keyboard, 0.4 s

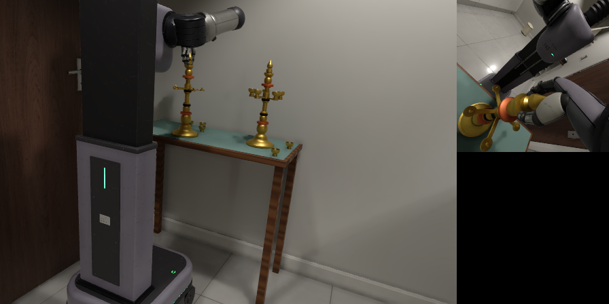R -188 -24 1497, 0 100 0, -41 0 -91, 32, tips 13 16 105, 20 60 105, 5 61 105, -8 34 51. Base. Camera 1089, 2 25 97, 100 -10 0

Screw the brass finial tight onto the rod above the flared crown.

> q43 x1 index 0 1 0 ring 0 0 1
